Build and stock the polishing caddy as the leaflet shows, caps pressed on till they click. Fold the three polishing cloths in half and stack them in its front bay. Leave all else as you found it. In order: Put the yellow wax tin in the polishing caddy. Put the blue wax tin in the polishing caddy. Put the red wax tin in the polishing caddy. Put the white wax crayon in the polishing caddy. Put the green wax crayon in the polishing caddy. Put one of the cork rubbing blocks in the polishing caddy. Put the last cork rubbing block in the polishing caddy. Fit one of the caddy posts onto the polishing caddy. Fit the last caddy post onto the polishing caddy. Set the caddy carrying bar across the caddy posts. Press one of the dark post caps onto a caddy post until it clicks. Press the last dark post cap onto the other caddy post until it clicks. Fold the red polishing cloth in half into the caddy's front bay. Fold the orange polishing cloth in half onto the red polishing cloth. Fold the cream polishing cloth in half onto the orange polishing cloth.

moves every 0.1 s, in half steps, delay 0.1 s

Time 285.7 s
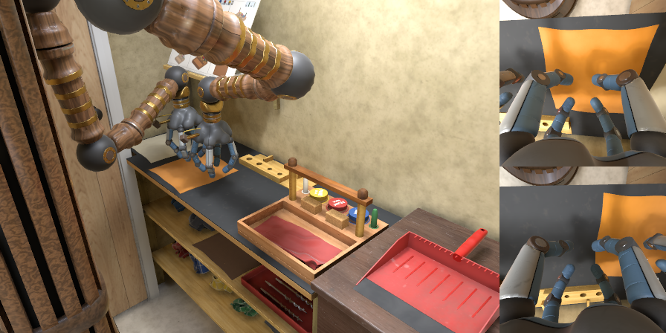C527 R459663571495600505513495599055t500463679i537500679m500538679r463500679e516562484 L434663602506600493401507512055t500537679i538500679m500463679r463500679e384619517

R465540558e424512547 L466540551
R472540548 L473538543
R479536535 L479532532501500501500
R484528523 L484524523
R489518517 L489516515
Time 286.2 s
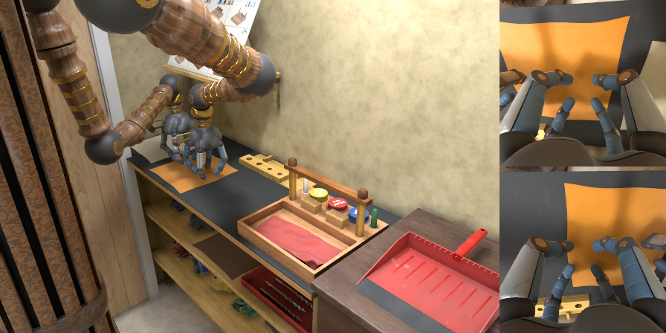C527 R449674587495600505513495599055t500463679i537500679m500538679r463500679e496565496 L425673617506600492401507512055t500537679i538500679m500463679r463500679e387618524

R492510512 L493510510
R496504504 L496504504
hold
R503498497
hold
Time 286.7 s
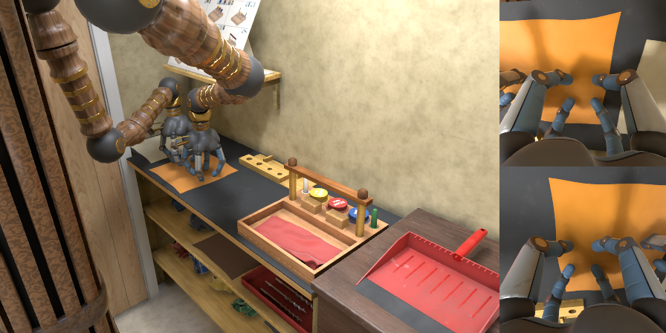C527 R447677590495600506513494599055t500463679i537500679m500538679r463500679e491566498 L423676620506600493401507512055t500537679i538500679m500463679r463500679e388618525

hold
hold
hold
R500496494 L501496496
hold
hold
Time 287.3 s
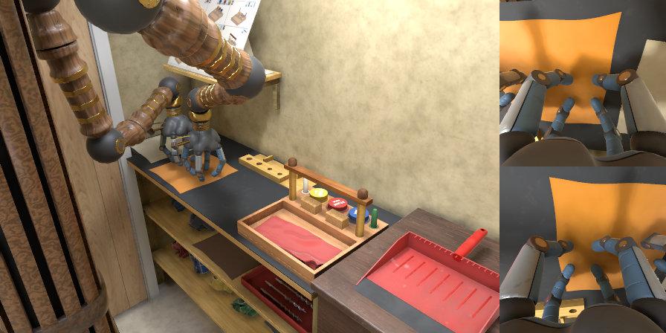C527 R448677590495600507513494599055t500463679i537500679m500538679r463500679e491566497 L424676620506600493401506512055t500537679i538500679m500463679r463500679e388618525

hold
L499500499
R499502499 L499504499
R498502496 L501506499
R498502496 L501508499
L501508499
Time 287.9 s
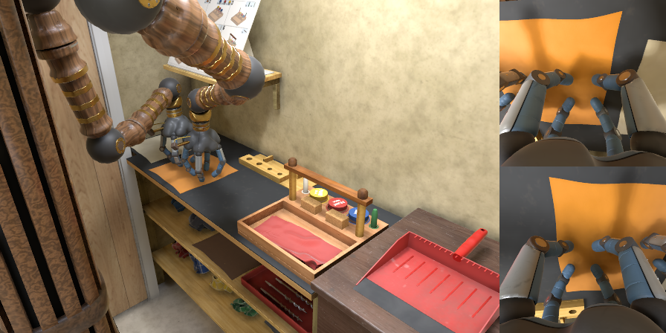C527 R447677590495600507513494599055t500463679i537500679m500538679r463500679e491566497 L424677620506600493401506512055t500537679i538500679m500463679r463500679e388618525

R498500496 Lt500501500
R500502497
R500502497 L501502499r499501500
hold
Lr499501501
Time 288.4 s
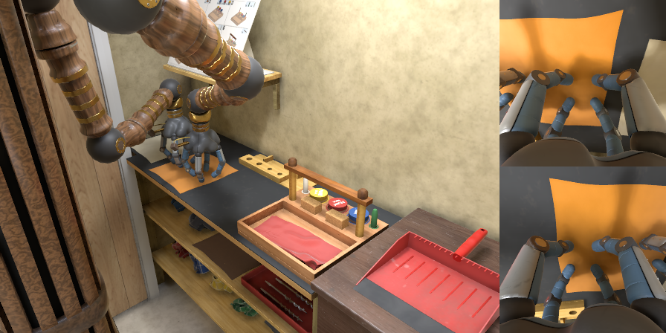C527 R447678590495600506513494599055t500463679i537500679m500538679r463500679e490566498 L424678620505600493401506512055t500537679i538500679m500463679r463500678e388618526

Rt500499500
hold
L500500497
Rt500499500 Lr498500501
hold
Lt500501501
hold
Rt500502500i497500500m500497500r503500500 L499500499t500498500i497500500m500503500r502500501
R501502496t500505500i494500500m500495500r505500500 Lt500495500i495500500m500505500r505500500
R503502494m500495500 L497502500t500495500m500505500
R501502493t500505500i494500500m500495500r505500500 L496502502t500495500i495500500m500506500r506500500
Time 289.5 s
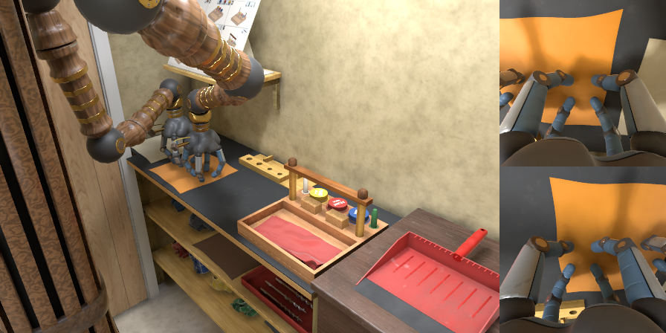C527 R448678590495600506513494599050t500465679i534500679m500535679r464500679e490566497 L424678620505600493401506512050t500535679i535500679m500466679r465500679e388618526

R501502493t500505500i494500500m500495500r506500500 Lt500495500i495500500m500506500r505500500
R501502493t500505500i494500500m500495500 L499502501t500495500i495500500m500506500r505500500
R500502492t500505500i494500500m500494500r506499500 L499502501t500494500i495500500m500506500r506500500
Rt500505500i494500500m500494500r506498500 L497502503t500494500i494500500m500506500r506500500
R498504493t500505500i494500500m500494500r506498500 L497502503t500494500i494500500m500506500r506501500
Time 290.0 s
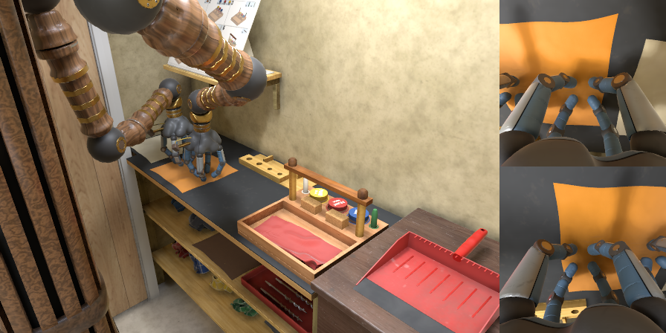C527 R449678589495600507513494599035t500473679i526500679m500528679r469502680e492567497 L423678621505600493401506512035t500528679i528500679m500474679r472499679e388618526

R500504492t500505500i494500499m500494499r507498499 L497502500t500494500i494500500m500506500r506501500
R498502490t500505500i493500499m500494499r507498499 L497502500t500494499i494500499m500506499r506501499
R498502490t500505500i494500500m500494500r501497499 L496502499t500494499i494500499m500506499r507501499
R501502493t500505500i495500500 L496502499t500494499i494500499m500506499r507502499
R501502493t500506500i495500500m500495500 L496502499t500495500i495500500m500505500r506502500
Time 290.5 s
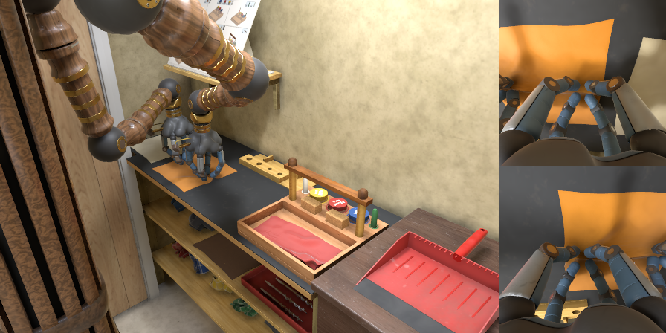C527 R449678588495600507513494599020t500479679i517500679m500519679r475503679e493567496 L422678622506600493401506512018t500519679i520500679m500482679r480498679e388617527

R504502493t500506499i494500499m500494499 L497502500t500496500i496500500m500505500r506502500
R504502493t500507499i494500499m500494499 L497502500t500496500i496500500m500506499r506502499
R504504493t500507499i494500499m500494499 L496504502t500495500i495500500m499507499r506501499
R501502493t500505500i495500500m500493499 L494504500t500495500i495500500m499508499r506501499
R503502491t500505500i494500500m500498499 L494504500t500500499i495500500m498503498r506502499
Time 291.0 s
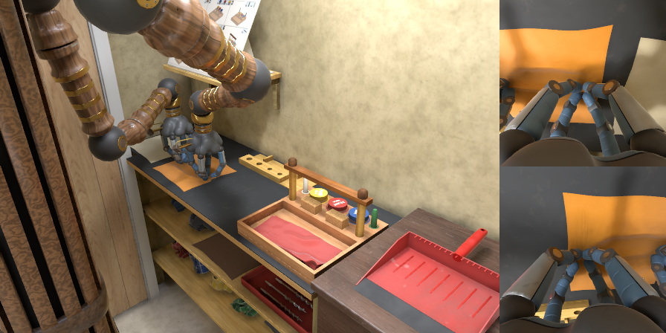C527 R450678587495600507513494599009t500487679i511500680m500516680r474501678e494567495 L422678623506600493401507512009t500514680i513500679m502485681r486498680e388617528

R504504493t500506499i492500501 L493504502t500501499i494500500r507502499
R504504493t500507499 Li494500499r503502498
Rt500508499i498499497 L494504500i492500501m498503498
Rt500508499 Li492500500
R505504494t500511493i482498491m501485492r511499495 Lt500499500i492500499m498504498r504503499
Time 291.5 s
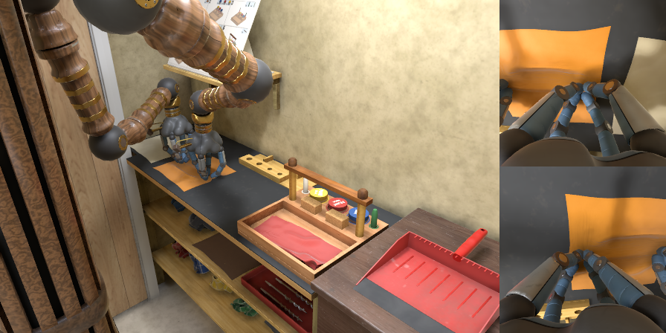C527 R450678586494600507513494599006t500492681i510502683m499517681r474501678e495567494 L421678623506600493401507512011t500515679i508499682m501484680r487497679e389617528

R504504496t500518488i469497485m500473485r522499490 Lt500491495i486501489m499515492r514503492
Rt500522484i459497477m500465478r528500484 L497504500t500484490i476500480m500525484r525502484
R504504496i460496475m501470480r520500488 L499502499t500479487i469500474m500530480r532503478
Rt500522485i461496474m501470479 Lt500481488i469499475r531503479
R501500496m502470479
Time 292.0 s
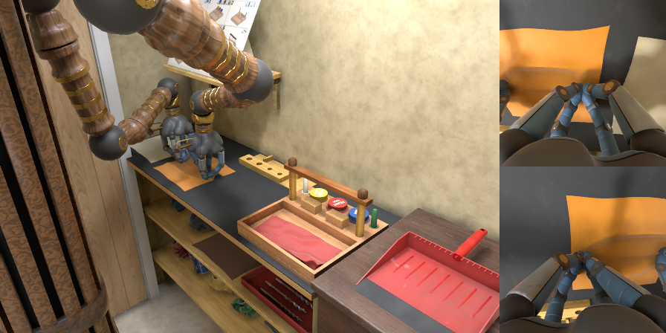C527 R450678586494600507513494599000t500494679i508504682m498512679r488500672e496568494 L422678624506600493401507512003t500511677i508501681m501489678r490497678e389617528

hold
L494502497
Rr514500491
L494500497
R504498496 L494498497
R503494497 L496494499
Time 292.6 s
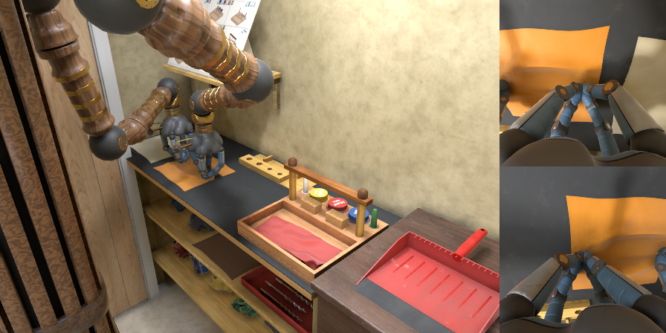C527 R450678586494600507513494599000t500494679i508504683m497511679r488500672e496568494 L421678624506600493401507512003t500511677i508501681m502489678r490497678e389617528

R500490497 L497490497
R500484497 L500486497
R500482497 L500484497
R500480497 L500480497
R498482496 L500480497
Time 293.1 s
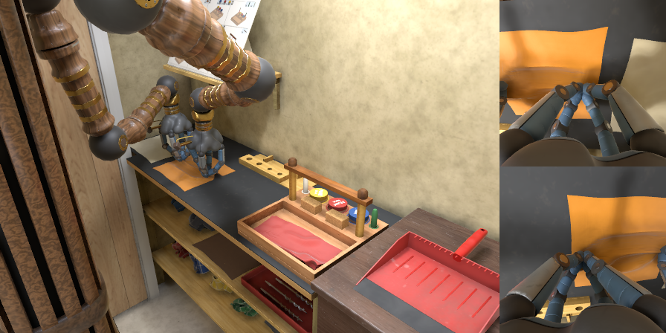C527 R450675586495600507513494599000t500494679i508504683m496510678r488500672e497567494 L421675624506600493401507512002t500511677i509501681m502490678r490497678e389617528

R500482497 L500482497
R500484497 L500484497
R500488497t500520485i467496472 L500488497
Rt500518487i471496476m503476483r511501493
Rt500511492i480497484m503484490r503501498
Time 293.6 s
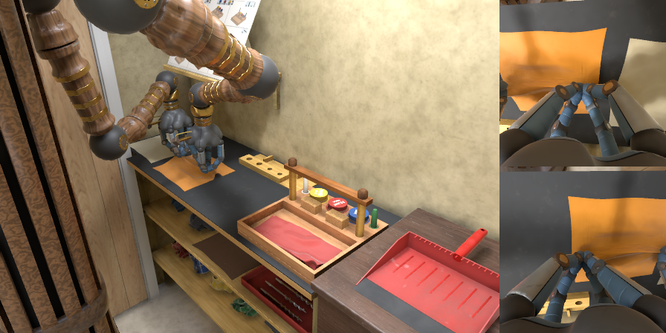C527 R450671586495600507513494599000t500494679i508504683m496510678r488499672e499565494 L421671623506600493401506512002t500511677i509501681m502490678r490497678e389617529

Rt500504496i489497492m502494496r494501503
Rt500501499i494498496m502499499r490502505
R499498499501500499500t500492500i503498498m502507500r486502505
R499498499504500496500t500479502i525498503m502523502r481502504
R499498499505500494500t500469501i530498499m502530502r479500502
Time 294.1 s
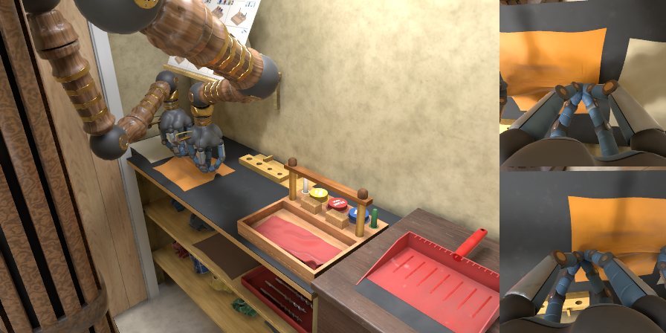C527 R450671586495600507513494599000t500492678i511504681m496510677r479500676e499565494 L421671624506600493401506512002t500511677i509501681m502490678r490497678e389617529

R497498500505500491500t500475500i530499500m501528502r483500502
R496498502507500490500t500482499i516499497m501517500
R497498503510500490500t500492499r496500500e495492509
R497498503510500490500i502499499m501502500
R494498503510498490500
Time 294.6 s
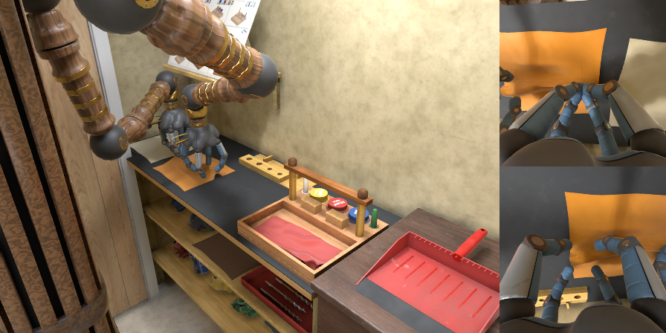C527 R450671587503599513512487598064t500458679i542502679m499542679r458501679e499564495 L421671624506600493401506512002t500511677i509501681m502490678r490497678e389617529

R494500500509498487500i500499500
R496498502509500487500t500501500i499499500m501499500r501499500
R496498502510500490500
R497500503510500490500
R497500503508500488500
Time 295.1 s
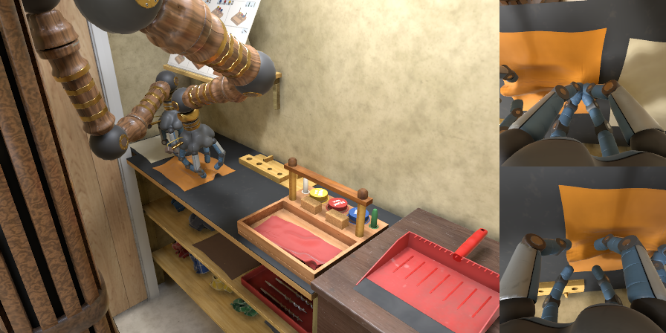C527 R449671589514597521509477597065t500458678i542500679m500542679r458500678e497564496 L421671624506600493401506512002t500511677i509501681m502490678r490497678e389617529

R496498502508500488500
R496498502511500488500
R496498502511500488500e485496510
R496500502508500488500
R497498503508500488500
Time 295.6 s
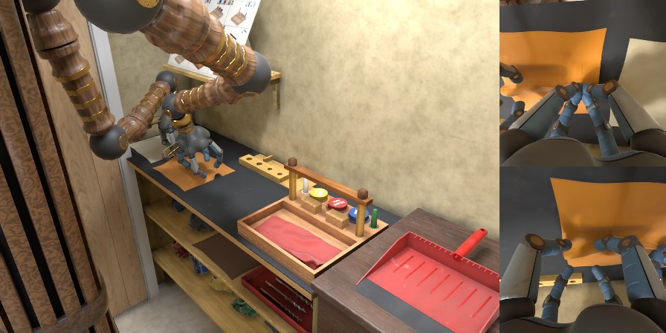C527 R449671591524592530507468595064t500458678i542500679m500542679r458500678e494563497 L421671624506600493401506512002t500511677i509501681m502490678r490497678e389617529

R497498503510500490500
R496500502508500491500
R499508499
R500512497
R500512497
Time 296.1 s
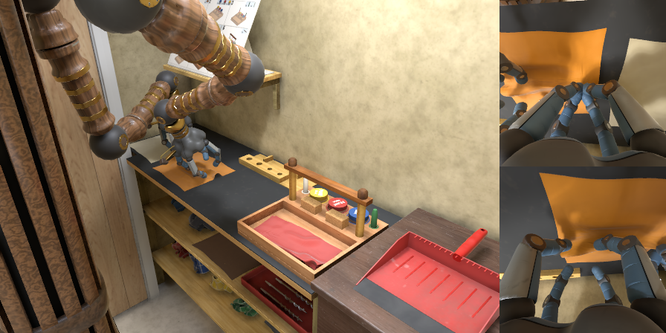C527 R448672592531588535504462592064t500458678i542500679m500542679r458500678e491564499 L421671624506600493401506512002t500511677i509501681m502490678r490497678e389617529

R500508497
R500504497
hold
hold
hold
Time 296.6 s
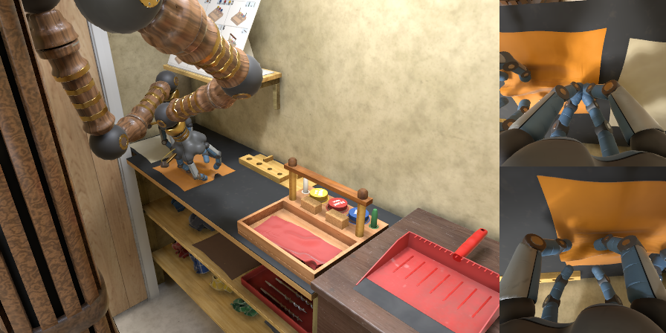C527 R448674592531588535504462592064t500458678i542500679m500542679r458500678e489565498 L421671624506600493401506512002t500511677i509501681m502490678r490497678e389617529

hold
R500500497
R500502497
R498502496
Rt500499501
R496500496
R493500493
R491500492
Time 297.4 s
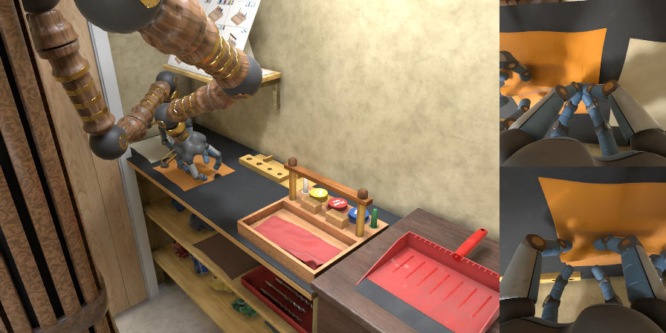C527 R448675592531588535504462592063t500460678i542500679m500542679r458500678e489566498 L421671623506600493401506512002t500511677i509501681m502490678r490497678e389617529

R491500489t500497501
R491500489t500496501
R491500489
R490500490t500495502
R490500490e496498504
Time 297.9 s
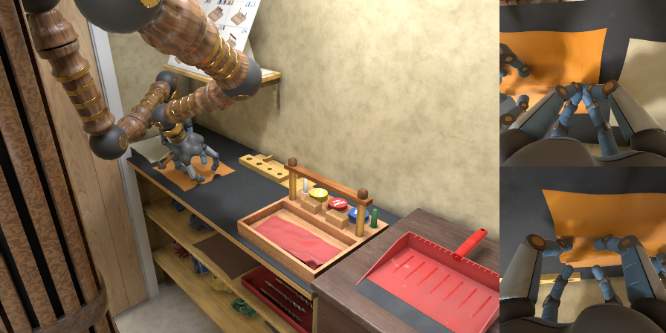C527 R446675590531588535503462592062t500460678i542500679m500542679r458500678e489566498 L421671624506600493401506512002t500511677i509501681m502490678r490497678e389617529

R490500490t500494502
R493500490
R494500492
Rt500494502
Rt500493502
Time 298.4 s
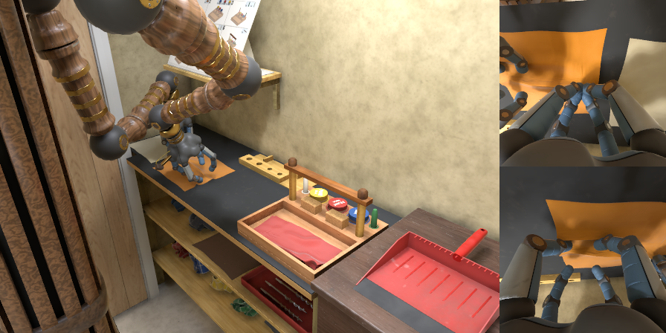C527 R444675589532588535503462592063t500460679i542500679m500542679r458500678e489566498 L421671624506600493401506512002t500511677i509501681m502490678r490497678e389617529

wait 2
R498498496
R498494496t500493502
R501494499497500506500
R504498501491500513500
R506502503485502519500
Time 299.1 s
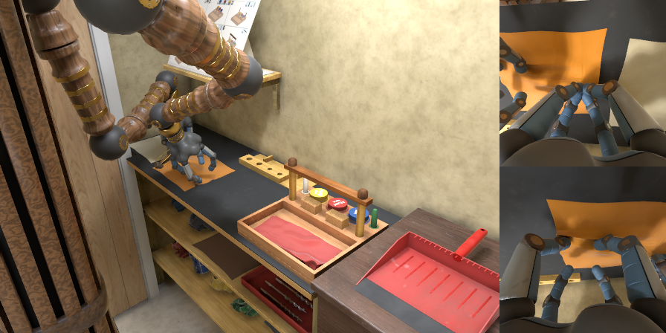C527 R444674589529590533504464593068t500454680i542500679m500542679r458500678e490566498 L421671624506600493401506512002t500511677i509501681m502490678r490497678e389617529

R509506503481502523500t500499500
R507506504480500525500t500500499
R506506503480500525500e496496504
R503506503483500525500t500501500
R504504504484502520500i498500500m500499500
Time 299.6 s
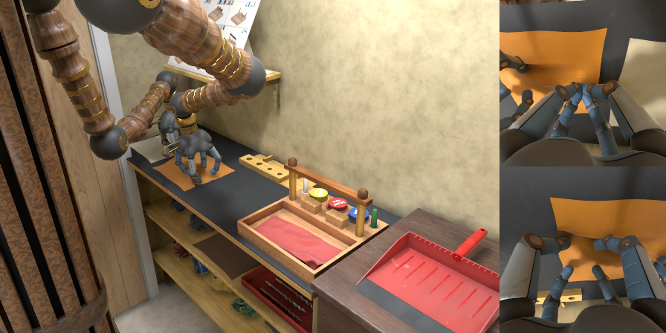C527 R445676590508598516511483598067t500455679i542500679m500542679r458500678e491566498 L421671624506600493401506512002t500511677i509501681m502490678r490497678e389617529

R504506501486502517500t500505499i494500498m500494498r505500499
R503506500489500515500t500508497i489500496m500489496r510500497
R501504499i491500497m500491497r509500497
R499504499t500499501i505500502m500505502r496500502
Rt500496502i509500503r492500503
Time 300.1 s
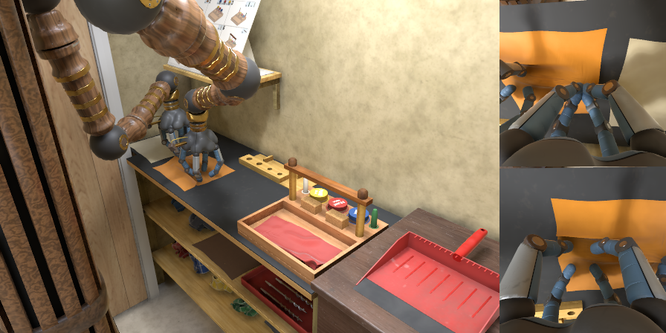C527 R446678590496600506513495599051t500462677i532500676m500533676r467500676e488567498 L421671624506600493401506512002t500511677i509501681m502490678r490497678e389617529

hold
Rr495500501
R501500496t500496501r495500501
hold
Rt500496502r495500501
R501502496t500496502
Rt500495502
Rr496500501
hold
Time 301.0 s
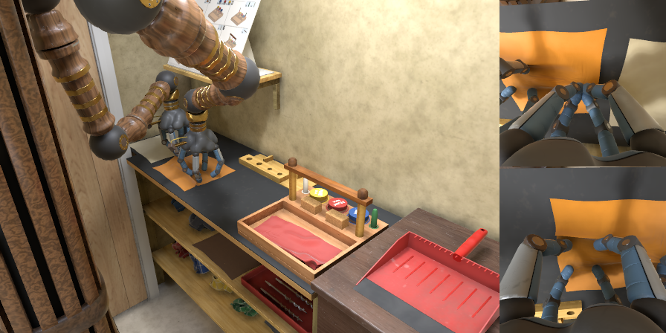C527 R445678591496600506513495599063t500459679i542500679m500542679r458500678e488567499 L421671623506600493401506512002t500511677i509501681m502490678r490497678e389617529

hold
Rt500494501r496501501
hold
hold
Rt500495502
Rr496501502
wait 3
Rt500503501i495500500m500494500r503501501
R503504491t500504500r505500500
Rt500505500i495500500r505500500
R504504493t500506500i495500500m500494500r506499500
R504502493i495500500m500494500r506499500
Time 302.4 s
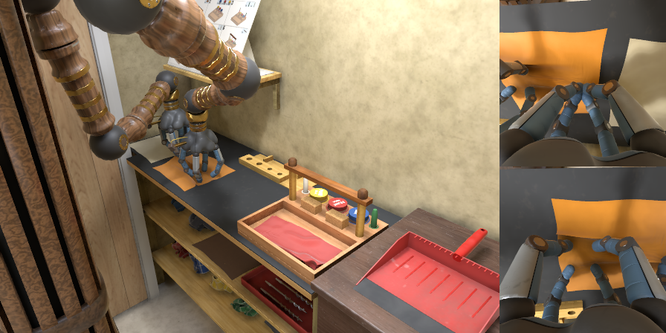C527 R446678590496600506513495599056t500461679i537500679m500536679r461501679e488567498 L421671623506600493401506512002t500511677i509501681m502490678r490497678e389617529

R505502494t500505500i495500500m500494500r506499500
R505502494t500506500i494500500m500494500r506499500
R505504494t500506500i495500500m500494500r506499500
R504502493t500506500i494500500m500494500r506499500
R504504493t500506499i494500499m500494499r506499499
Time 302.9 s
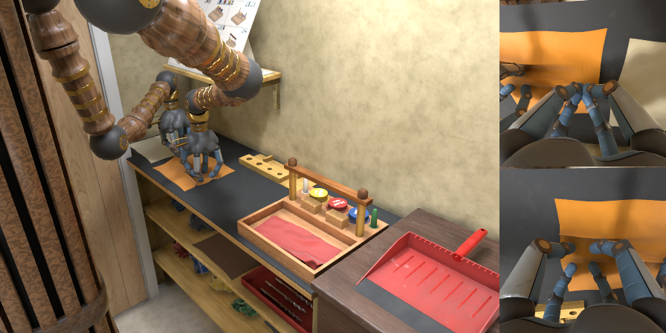C527 R446678589496600506513495599040t500469679i530500679m500528679r469501679e490567497 L421671623506600493401506512002t500511677i509501681m502490678r490497678e389617529

R504502493t500506499i494500499m500494499r506499499
R504502493t500505500i495500500m500494500r506499500
R504502493t500504500i496500500m500495500r505499500
Rt500504500i496500500m500495500r505499500
R501502493t500505500i495500500m500494500r506498500
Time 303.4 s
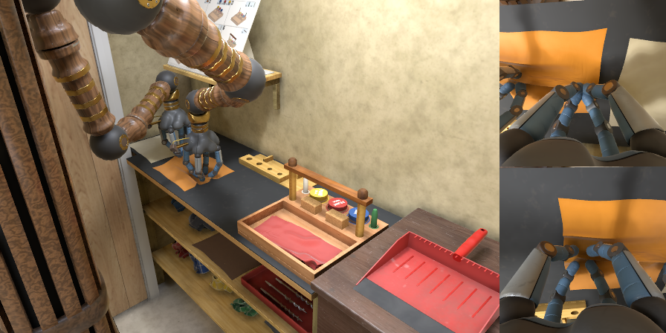C527 R447678588496600506513495599024t500477679i523500679m500520679r476502679e491567496 L421671624506600493401506512002t500511677i509501681m502490678r490497678e389617529

R503504491t500505500i495500500m500495500r506498500
R503504491t500505500i495500500m500494500r506498499
R501504490t500506500i495500500m500494500r507497500
R501502493t500506500i495500500m500494500r506497500
R503502494t500505500i494500500m500493499r506498500
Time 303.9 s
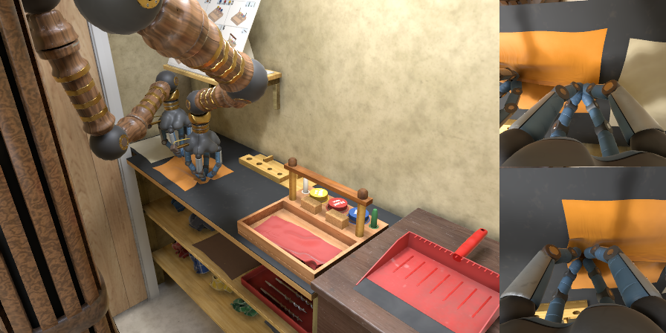C527 R448678587496600506513495599010t500483679i516500679m500513680r483502679e493568496 L421671623506600493401506512002t500511677i509501681m502490678r490497678e389617529

R504504493t500507499i493500499m500491500r507499499
R505504494t500507499i492500499m500490500r507499499
R505504491i496501498m500496497r508499499
Rt500503498r510499500
Rr511499498
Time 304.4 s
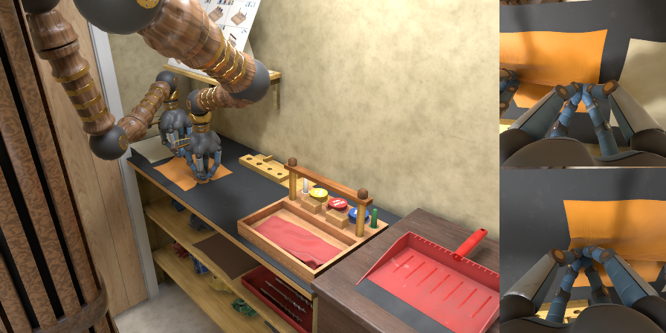C527 R448678586496600507513494599004t500486682i516498683m500510683r487501682e494568495 L421671623506600493401507512002t500511677i509501681m502490678r490497678e389617529

Rt500511494i484501492m500484493r513498492
R500506494t500519490i475500486m500472487r521498484
R500504494t500525486i466501479m499462478r530498476
Rt500522487
Ri470503480r530496478
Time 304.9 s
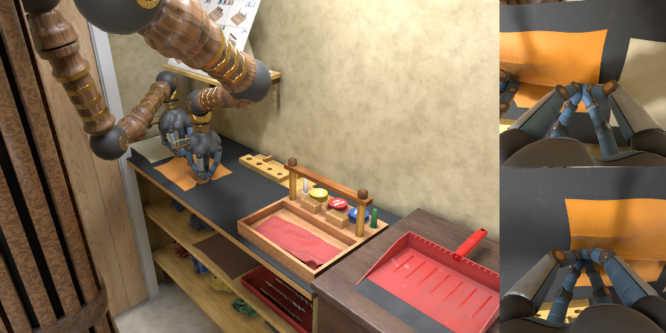C527 R449677586496600506513494599003t500489680i511497680m501512684r490504681e494568495 L421671623506600493401507512002t500511677i509501681m502490678r490497678e389617529

hold
Rm499463476
hold
R500502494
R500500494
R500498494
R500494494
R501490496
R501486496
R501482496
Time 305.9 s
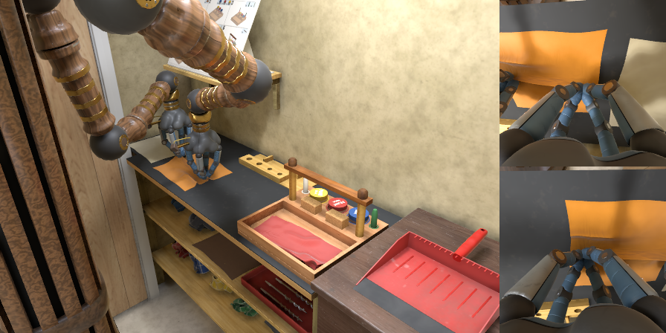C527 R449676586496600506513494599003t500490680i511497680m501512684r490504681e495568494 L421671623506600493401507512002t500511677i509501681m502490678r490497678e389617529

R501478496
R500478497
R500482497
R500486497
hold
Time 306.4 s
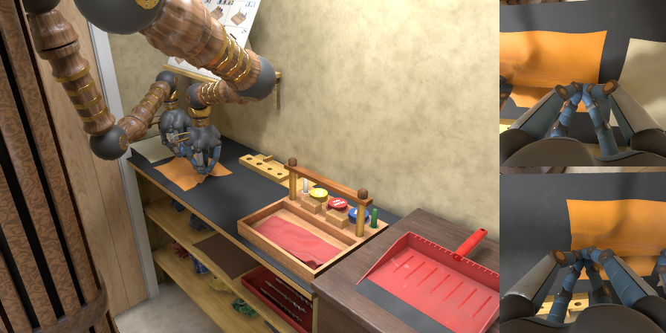C527 R449672586496600506513494599003t500490680i511497680m501512684r490504681e497566494 L421671623506600493401507512002t500511677i509501681m502490678r490497678e389617529

hold
hold
R498488496501500499500 L499488499501500499500
R498476493503500497500 L497476497504500496500
R498462493505500494500e516480504 L497464494505500494500
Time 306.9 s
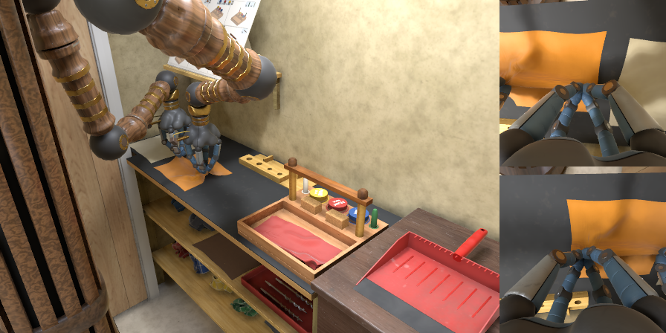C527 R449670586497600507513494599003t500490680i511497680m501512684r490504681e498565494 L421670624506600493401507512002t500511677i509501681m502490678r490497678e389617529

R500454492505500491500e520474505 L497454492507500493500
R500444489508500488500e521474503 L498442490508500488500
R499436486509500487500e524472503 L498436487509500487500
R504432481511500485500 L499432483511498485500
R505436477509500484500 L503436476512498484500
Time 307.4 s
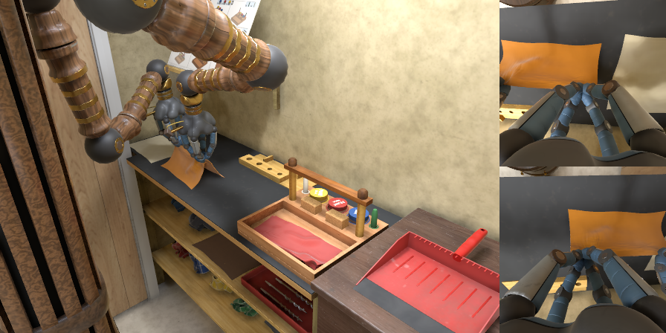C527 R449657585505599514512485598003t500490680i511497680m501512684r491504680e505559494 L421657622515599500402515513002t500511677i509501681m502490678r490497678e386618525

R512440473509500484500 L510438471512500484500
R517444467511498485500e534470493 L514442467511500485500
R523448461511498485500 L520446461509498484500
R527452457508498486500 L522450455509498484500
R531462452507498487500r529496479 L529462451509498487500
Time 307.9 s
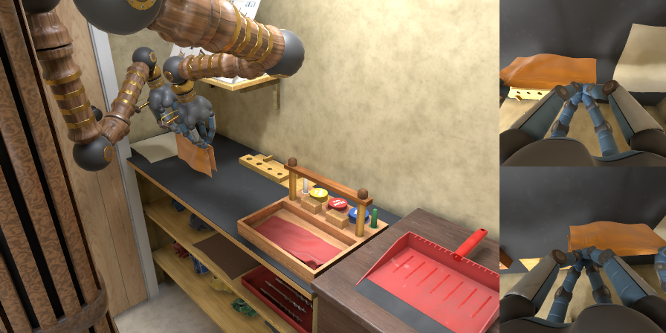C527 R453641578519595525508473596003t500490680i512497680m501512684r491504680e515551491 L425641615529595511405527514002t500511677i509501681m502490678r490497678e380620516

R536474449508500488500e539484473 L535472448508498488500
R539486446507500490500e540486469 L538482445507500490500
R542490446504500493500e540490466 L540490445505500491500
R542494446503500494500e540494463 L542494446505500491500
R545494446504500493500e540494460 L543494445505500494500
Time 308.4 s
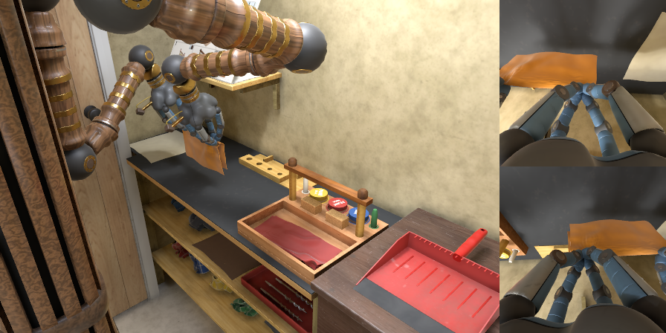C527 R463634565527591532504466594002t500490680i512497680m502512684r491504680e526548483 L434634602537591518408535515002t500511677i509501681m502490678r490497678e371620505

R543494445503500494500e538492459 L542494443504500496500
R543496445503500494500e538492456 L540494445503500494500
R543496445e537492455 L542496446503500494500
R542496446501500496500e538490453 L543498445504500496500
R545496446501500496500e536488452 L543496445504500496500
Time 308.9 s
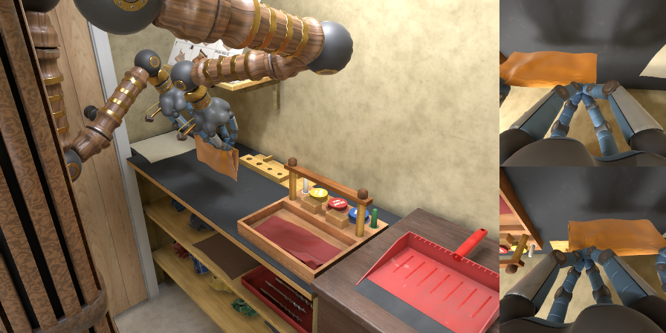C527 R475633550531588535502462593002t500490680i512497680m502512684r491504680e537546471 L446633587542588522409539516002t500511677i509501681m502490678r490497678e364620496

R545498446501500496500e535486451 L543496445
R543498447503500497500e533488446 L542496446501500496500
R543498447503502497500e533486446 L543498447504498496500
R545496446501502496500e531484447 L543500445
R545496446e530482444 L543498445503500497500
